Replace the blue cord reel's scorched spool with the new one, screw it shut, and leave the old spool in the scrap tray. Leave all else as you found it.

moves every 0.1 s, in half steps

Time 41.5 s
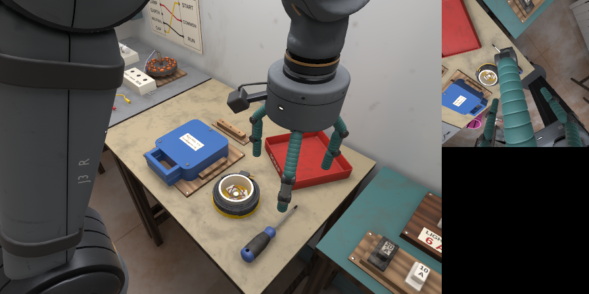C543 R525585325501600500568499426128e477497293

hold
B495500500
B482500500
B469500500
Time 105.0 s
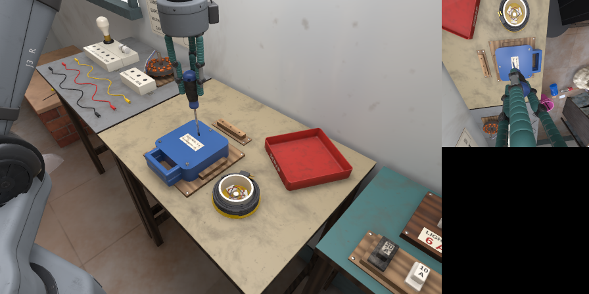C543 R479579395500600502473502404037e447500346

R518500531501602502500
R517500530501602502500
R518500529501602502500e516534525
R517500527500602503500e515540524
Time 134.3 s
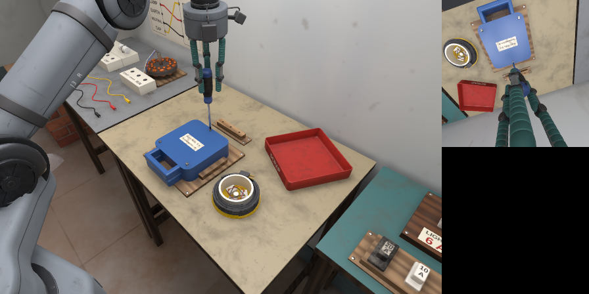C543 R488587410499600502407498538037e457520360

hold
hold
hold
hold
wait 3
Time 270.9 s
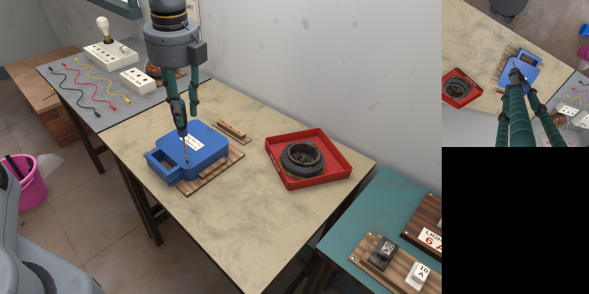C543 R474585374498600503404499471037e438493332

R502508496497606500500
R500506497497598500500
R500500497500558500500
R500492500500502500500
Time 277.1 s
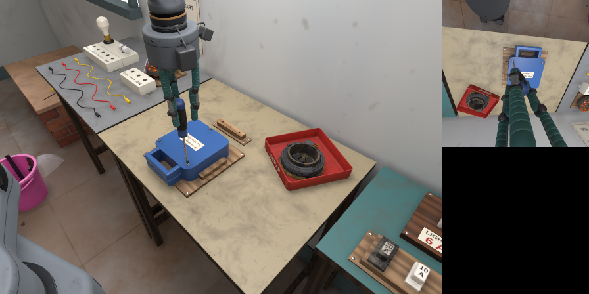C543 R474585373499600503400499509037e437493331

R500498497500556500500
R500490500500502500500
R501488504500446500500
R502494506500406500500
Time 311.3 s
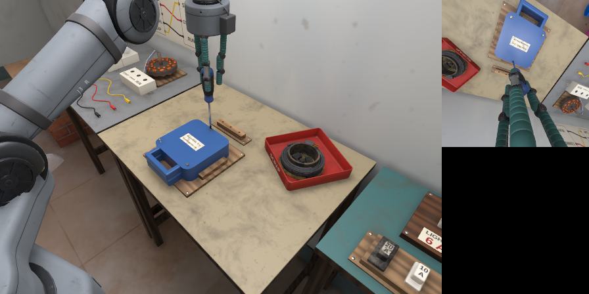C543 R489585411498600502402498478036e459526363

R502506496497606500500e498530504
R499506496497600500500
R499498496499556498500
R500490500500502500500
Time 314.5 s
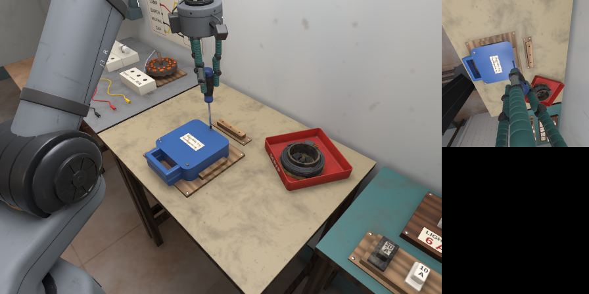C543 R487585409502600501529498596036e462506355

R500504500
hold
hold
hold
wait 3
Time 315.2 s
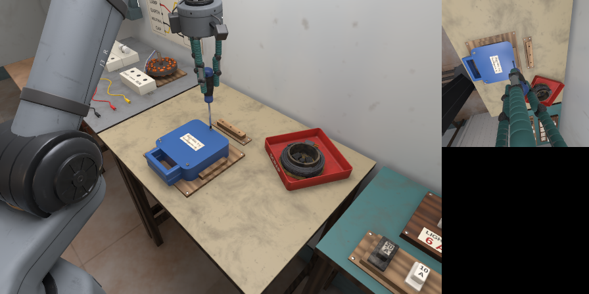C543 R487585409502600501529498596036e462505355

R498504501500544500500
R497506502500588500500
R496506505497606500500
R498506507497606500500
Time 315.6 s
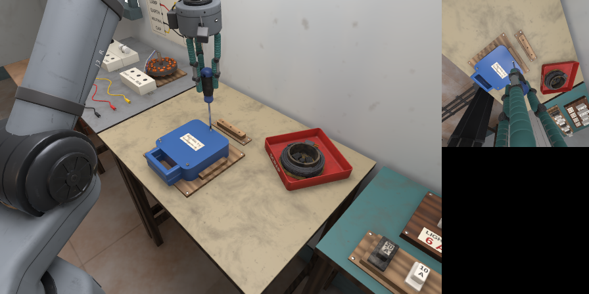C543 R486585409502600500572498569036e461507356

R498506507497608500500
R499506506500608500500
R501506504500608500500e489518513
R502506506499608498500
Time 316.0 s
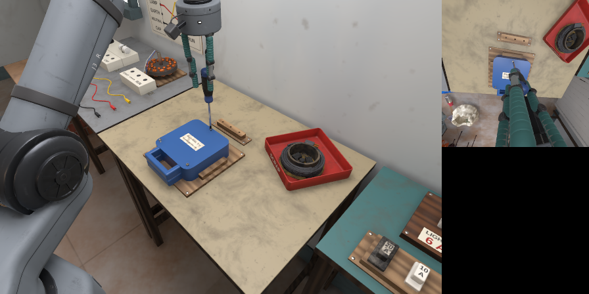C543 R486585410501600499600499497036e459510359

R500506507499608498500
R505506506499608498500
R506506505500608500500
R508506504500608500500
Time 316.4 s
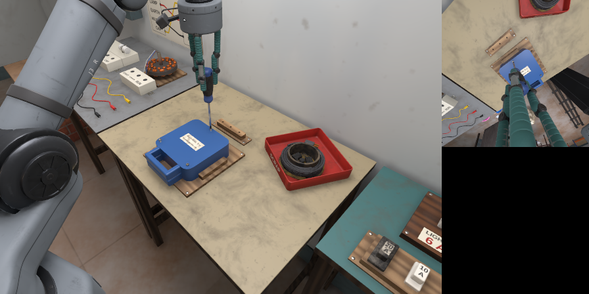C543 R486585412500600498568499426036e459514361

R507506502499608498500
R507506502497608500500
R507506502497608500500e502524506
R507506500499608498500
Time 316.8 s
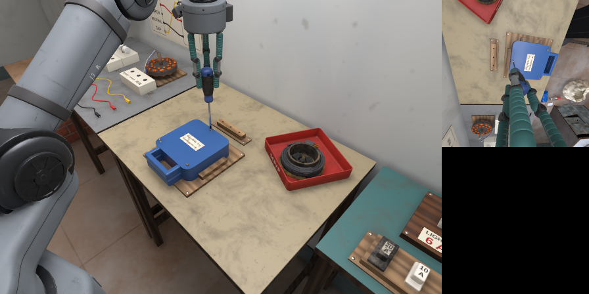C543 R487585412498600499495498400036e460518363

R506506498499608498500
R506506498499608498500e494524502
R505506496497608500500
R505506496497608500500
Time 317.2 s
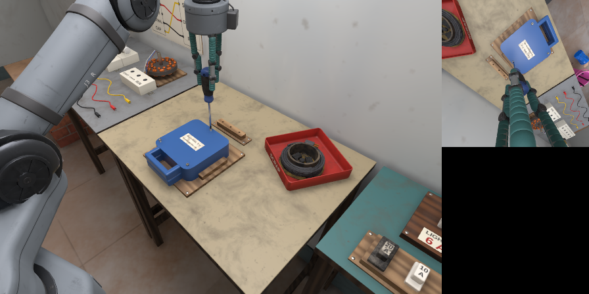C543 R489585412498600500425498434036e460522363

R504506495499608498500
R502506493499608498500
R501506494499608498500e491526501
R499504496497600500500
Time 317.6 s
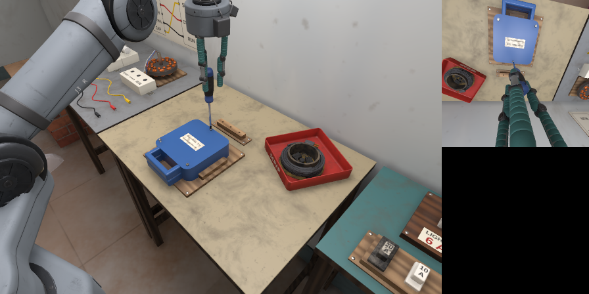C543 R489585410498600502400498507036e458526362

R500498497497556500500
R500490500500504500500
R500488503500448500500
R501492504501406502500
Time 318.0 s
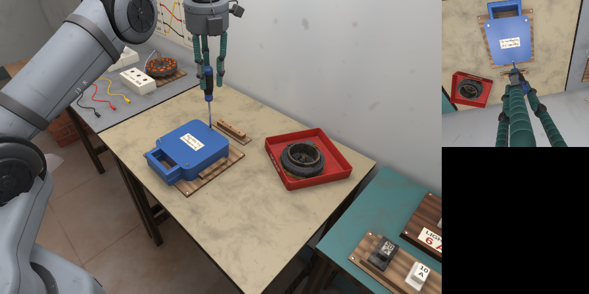C543 R489583410499600501401498514036e458525362

R502498506501390502500
R500500507503388500500
R496500508503386500500e503486500
R494498505503386500500e505486504
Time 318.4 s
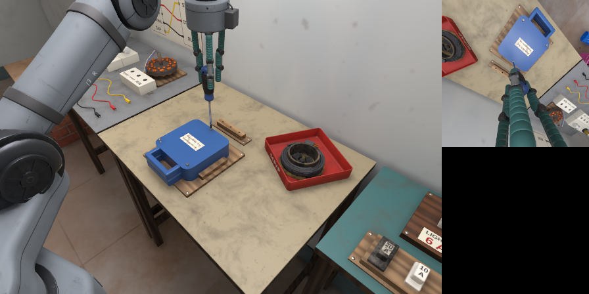C543 R489583412498600500424498436036e460521363

R494498505503386500500e503484500
R494500502501386502500
R493500500501386502500
R494498499501388502500
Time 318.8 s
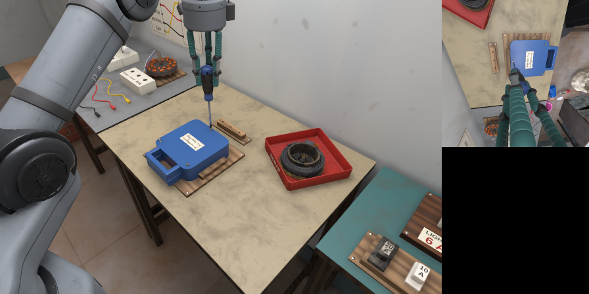C543 R487583412499600498499498400036e461517362

R493500498501388502500
R493500498501388502500
R495500496503388500500
R496500495503386500500
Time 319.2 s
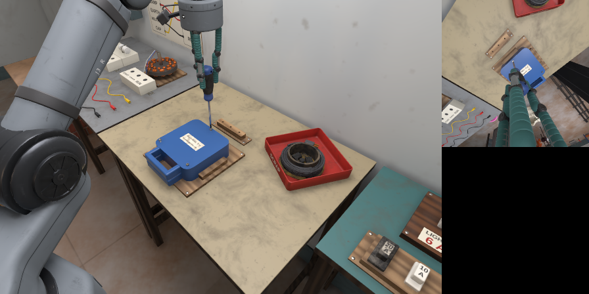C543 R486584412500600498574499433036e461513360

R495498494500386500500
R499498491500386500500
R500500493501388502500e497484490
R500500493501386502500
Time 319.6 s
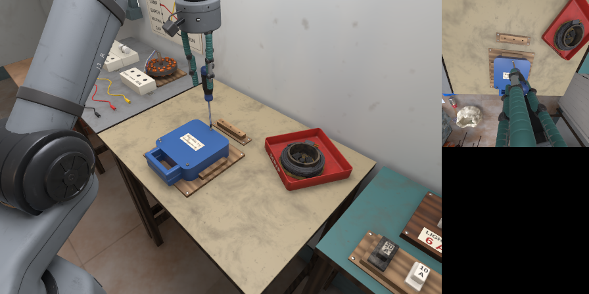C543 R486583410501600499599499513036e460508357

R502500493500386500500
R504500495500386500500
R506500495500388500500
R506500495500392500500
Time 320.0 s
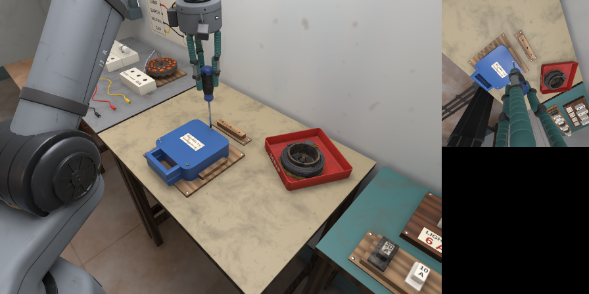C543 R486584409502600501556498583036e462506355

R502502496500434500500
R502506499501476502500
R500508500
R500508500500500500500
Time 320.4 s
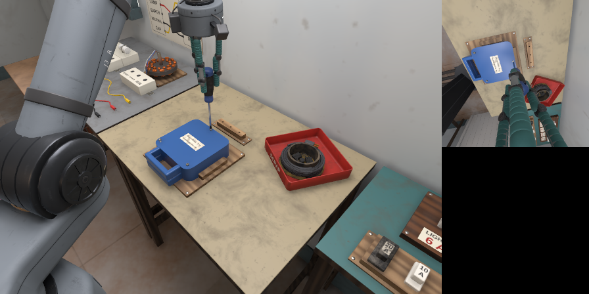C543 R487585409501600501528498596036e463505354

hold
hold
R500504500
hold
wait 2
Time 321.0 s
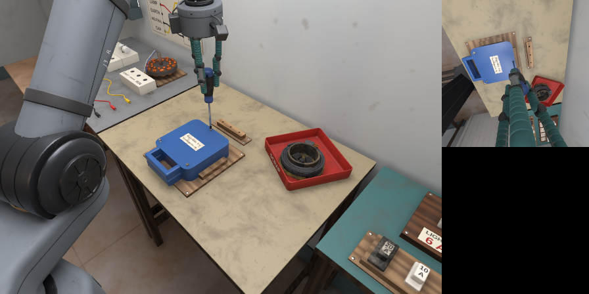C543 R487585409502600502528498596036e463505354

hold
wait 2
R498504501500544500500
R495506504497590500500
R495506506497606500500
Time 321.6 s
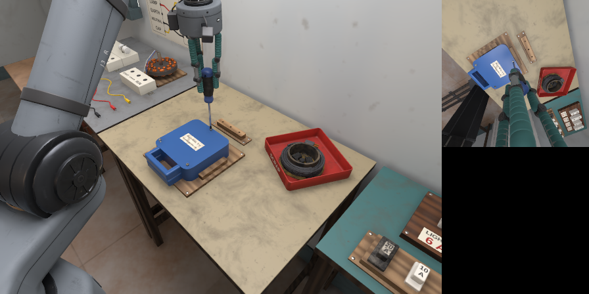C543 R486585409502600500565498576036e462506355

R496506505499608498500
R498506504500606500500
R499506506500606500500
R500506507498610501500
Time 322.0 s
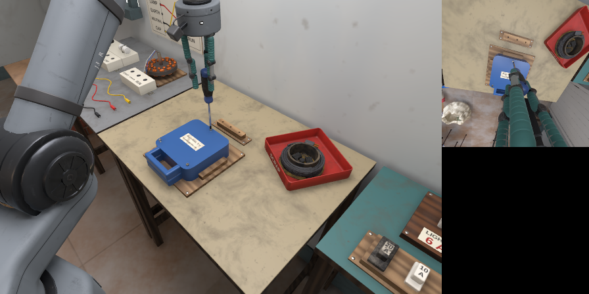C543 R485585410502600499600498508036e460508357

R501506509497608500500
R502506506499608498500
R504506505499608498500
R506506505500608500500
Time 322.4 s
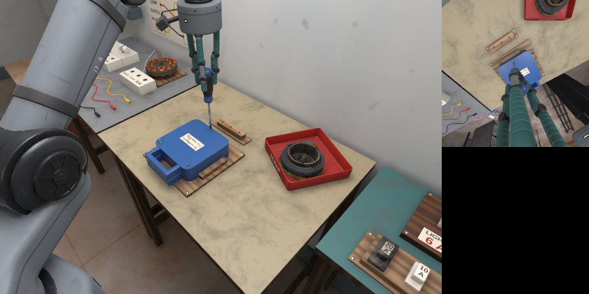C543 R486585412500600498575499434036e460512360

R506506505500608500500e498524511
R507506502499608498500
R507506502499608498500
R508506501499608498500
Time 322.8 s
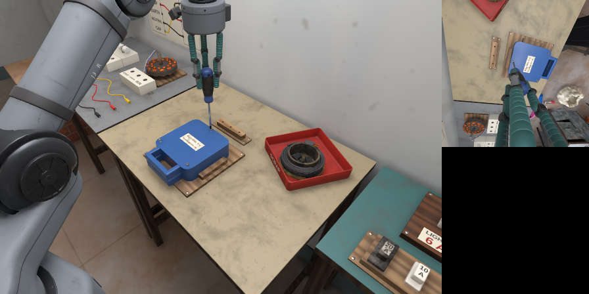C543 R487585412499600499505499400036e461516362

R507506500497608500500
R506506498497608500500
R506506498499608498500
R505506496499608498500e488522501
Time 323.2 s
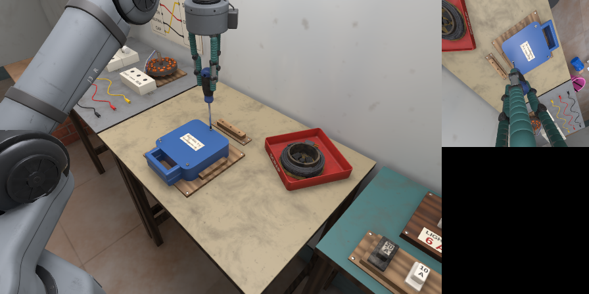C543 R488585412498600500432499427036e461519362

R505506496497608500500
R502506496497608500500
R501506494499608498500
R500506493499608498500
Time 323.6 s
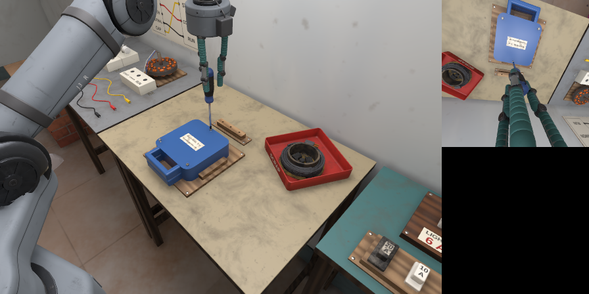C543 R489585410498600502400498498036e459523361

R499506496497600500500
R499498498497556500500
R501490502498504501500
R501488504500446500500
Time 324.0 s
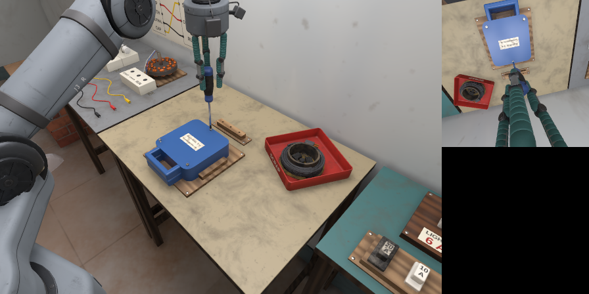C543 R489584410499600501403498523036e458524361

R501494504503406500500
R499498506503390500500
R498498507501388502500
R498498507500388500500e508490504
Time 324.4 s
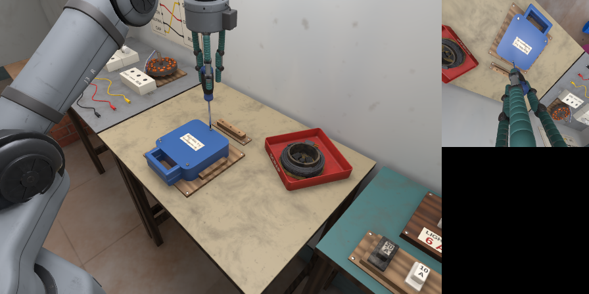C543 R489583411498600500417498444036e460520362

R496500505503386500500
R495500504503386500500
R492498503501386502500
R494500502501386502500
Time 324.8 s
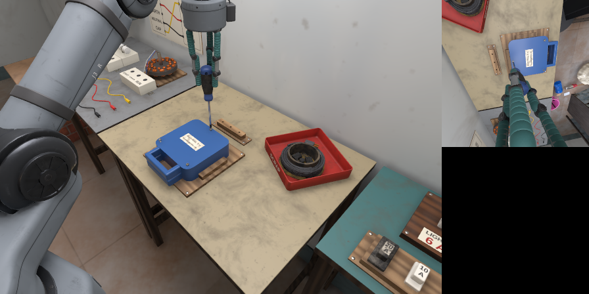C543 R487584412499600498488498401036e461517362

R496500501501388502500
R493500498501386502500
R492498496501384502500
R494498495501386502500
